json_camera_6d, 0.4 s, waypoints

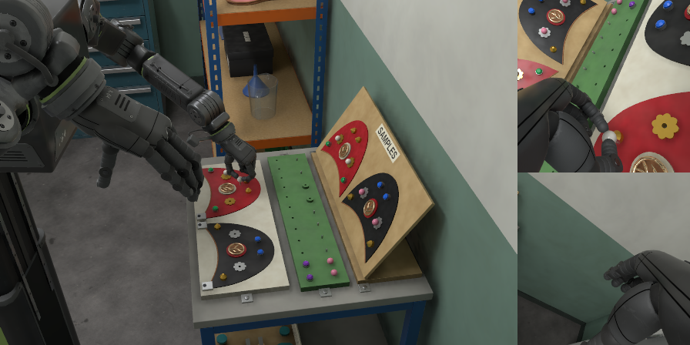R -118 9 620, 2 80 60, 100 1 -5, 81, tips 13 -10 103, 18 89 104, 3 90 105, -11 90 102, -24 88 86. L -43 18 1442, 2 80 60, -89 -26 38, 4, tips 15 -26 91, 16 -47 92, 6 -37 58, -8 -35 52, -18 -34 47. Base. Camera 923, -2 -80 -60
{"right": {"position": [-0.118, 0.009, 0.620], "rotation": [0.050, -0.604, 0.796, 0.999, 0.015, -0.052], "gripper": 0.081, "thumb": [0.013, -0.010, 0.103], "index": [0.018, 0.089, 0.104], "middle": [0.003, 0.090, 0.105], "ring": [-0.011, 0.090, 0.102], "little": [-0.024, 0.088, 0.086]}, "left": {"position": [-0.043, 0.018, 1.442], "rotation": [-0.459, 0.544, -0.702, -0.888, -0.262, 0.378], "gripper": 0.004, "thumb": [0.015, -0.026, 0.091], "index": [0.016, -0.047, 0.092], "middle": [0.006, -0.037, 0.058], "ring": [-0.008, -0.035, 0.052], "little": [-0.018, -0.034, 0.047]}, "base": [0.000, 0.000, 0.000]}

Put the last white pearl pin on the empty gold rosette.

{"right": {"position": [-0.119, 0.009, 0.620], "rotation": [0.050, -0.604, 0.795, 0.999, 0.014, -0.052], "gripper": 0.081, "thumb": [0.013, -0.010, 0.103], "index": [0.018, 0.089, 0.104], "middle": [0.003, 0.090, 0.105], "ring": [-0.011, 0.090, 0.102], "little": [-0.024, 0.088, 0.086]}, "left": {"position": [-0.068, 0.052, 1.419], "rotation": [-0.459, 0.541, -0.705, -0.888, -0.261, 0.379], "gripper": 0.000, "thumb": [0.014, -0.028, 0.089], "index": [0.016, -0.045, 0.091], "middle": [0.006, -0.037, 0.059], "ring": [-0.009, -0.034, 0.052], "little": [-0.017, -0.034, 0.047]}, "base": [0.000, 0.000, 0.000]}
